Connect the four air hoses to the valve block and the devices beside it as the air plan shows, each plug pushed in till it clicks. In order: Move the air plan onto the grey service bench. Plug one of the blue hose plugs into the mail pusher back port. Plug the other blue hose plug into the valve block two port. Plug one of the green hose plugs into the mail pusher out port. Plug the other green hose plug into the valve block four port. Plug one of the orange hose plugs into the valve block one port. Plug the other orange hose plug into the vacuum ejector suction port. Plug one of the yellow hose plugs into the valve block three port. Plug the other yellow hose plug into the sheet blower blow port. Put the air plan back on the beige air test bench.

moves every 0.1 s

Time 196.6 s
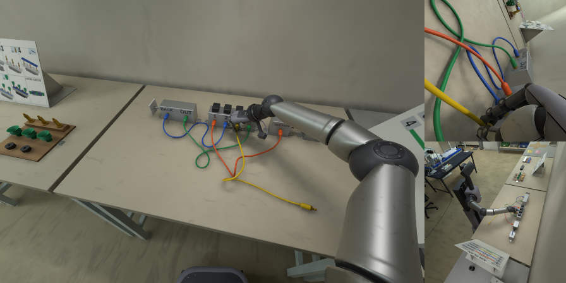C549 R524621375502596527405493531005t513527605i519541605m507548606r492536547e578564293 E500549

R504500513t503531486
R505500515
R505501516
hold
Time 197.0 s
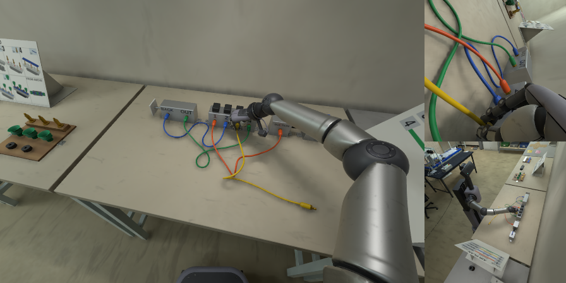C549 R525621377502596526405493530005t514527605i520541605m507548607r492536547e576565296 E500549

hold
hold
hold
R502500506
R500499501
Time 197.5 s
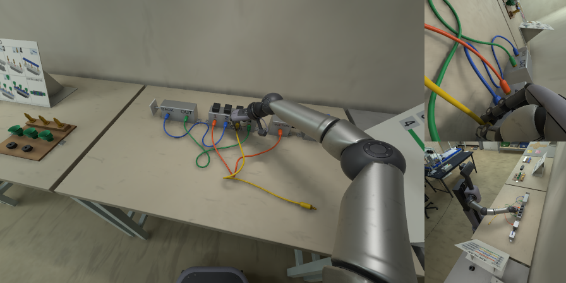C549 R525621377502596526405494530005t515527605i520542605m508548607r492536547e576566296 E500549

R499499497
R498499494
R498499494
hold
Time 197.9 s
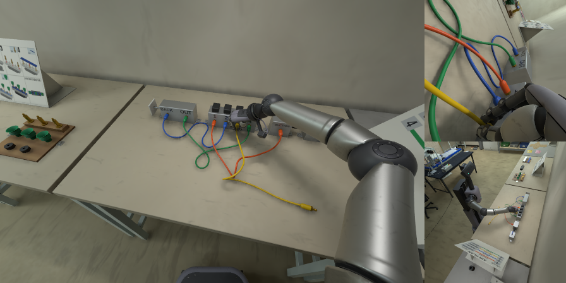C549 R524620375502596528405493531005t514527605i519541605m507548606r492536547e578564293 E500549

Rt502529488i496486494m497484492
Rt502531486i496485493m497483491
hold
R499499496m499483490
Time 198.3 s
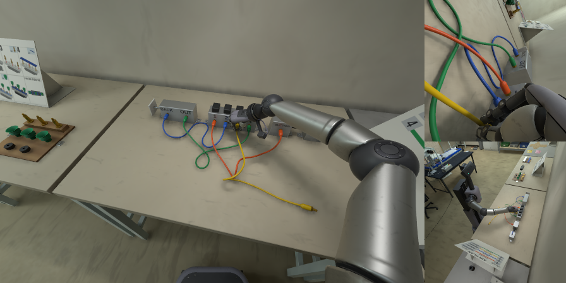C549 R524620374502596528405493531004t514527605i519540605m504547607r492536547e578563292 E500549

hold
R500499497t502529488i497489495m500486492
R500499499t500514494i500501499m499497496r500499503
R500499500t499497499i503516501m501510499r500498506
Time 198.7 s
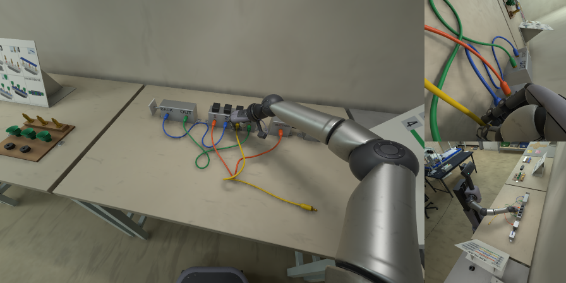C549 R524620375502596528405493531006t514527605i519542605m502549606r492536548e578563292 E500549

Rt499490499i501520500m503514499
R499496498t499488500i500520499m502514499r500499505
R498491496i499511499m501508499r500499504
R497484492t500496500i500504500m500503500e507492493
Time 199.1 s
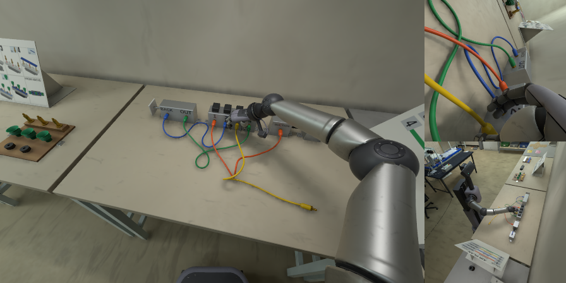C549 R524619374502596527405493531033t513517604i520562605m505562605r492534555e578563293 E500549

R497476488e509489492
R497474486t500501500m500499500
R497476487i500499500m500499500
R497482490
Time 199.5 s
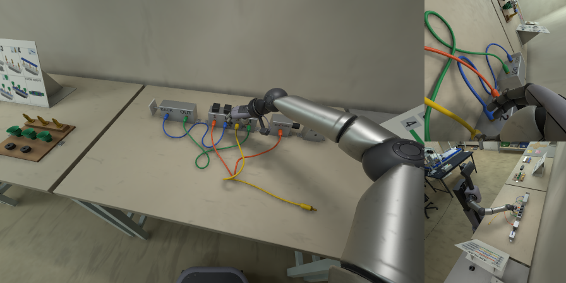C549 R524613371502596528405493531032t513517604i520562605m505562605r492533556e580560290 E500549

hold
hold
hold
hold
B500501499
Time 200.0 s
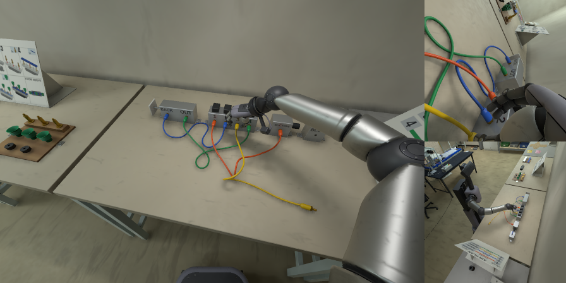C549 R523610370502596527405493531032t513517604i520562605m505562605r492533556e581558289 E500549

B498506491
B495516477
B492527460
B490538446
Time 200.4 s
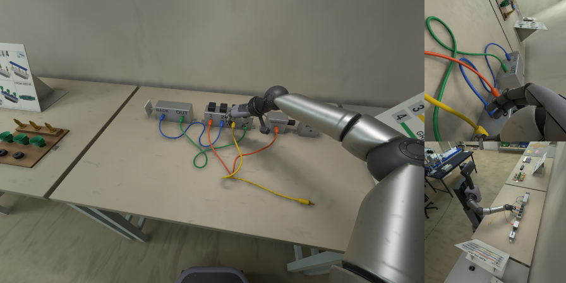C549 R523610369502596527405493531032t513517604i520562605m505562605r492533556e580558289 E500549

B489545435
B488550429
B488550427
B488548430
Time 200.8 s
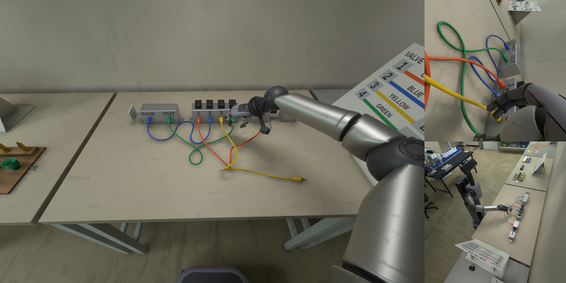C549 R523610370502596527405493531032t513517604i520562605m505562605r492533556e581558290 E500549

B490542438
B491534450
B494524465
B497512482
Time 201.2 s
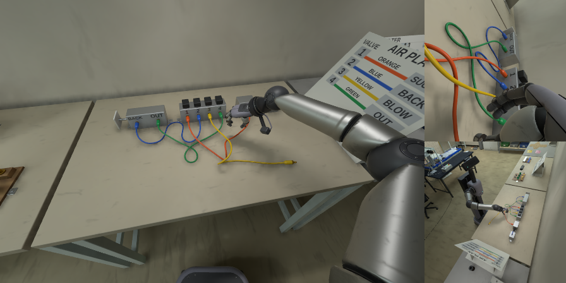C549 R524610370502596528405493531032t513517604i520562605m505562605r492533556e582558290 E500549

hold
hold
hold
hold
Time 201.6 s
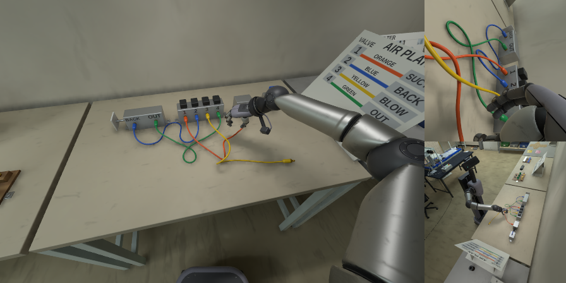C549 R523610370502596527405493531032t513517604i520562605m505562605r492533556e581558289 E500549

hold
hold
hold
R507500495499506500500
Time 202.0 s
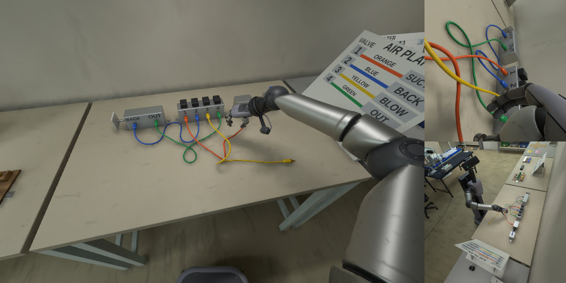C549 R523610370502596527405493531032t513517604i520562605m505562605r492533556e581558289 E500549

R515500489499513500500
R525500483498522501500
R532501479498527501500
R536501477498531501500
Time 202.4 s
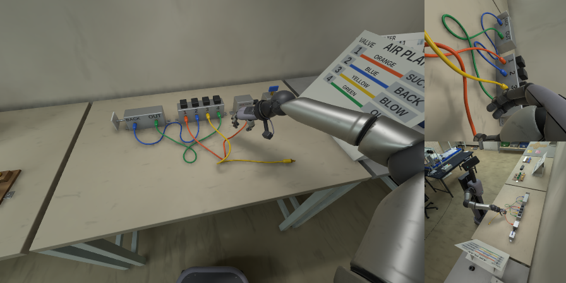C549 R530611366507597525413494549032t513517604i520562605m505562605r492533556e586553284 E500549

R538502476498532502500e516473469
R539502475497533502500e514475469
R540502475497534503500e513480470
R540502475497534503500e513485471
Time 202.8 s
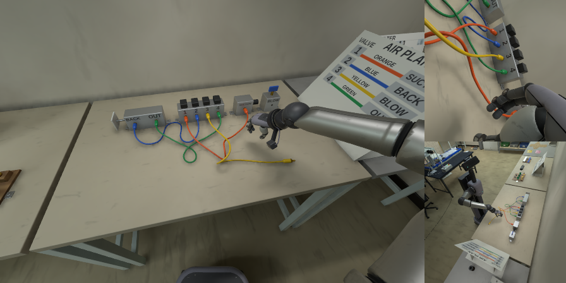C549 R543612358513597519436494576032t513517604i520562605m505562605r492533556e591545274 E500549

R540503475498534502500e515493472
R540505476498534502500
R539507476499534502500
R537509478499533503500
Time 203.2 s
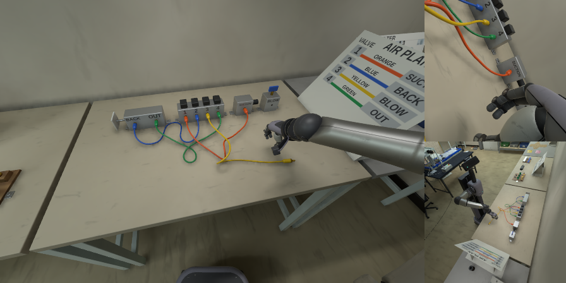C549 R557613350516598511468494595032t513517604i520562605m505562605r492533556e596544265 E500549

R534510480499531503500
R529511483499525502500
R523511486499519501500
R515507491
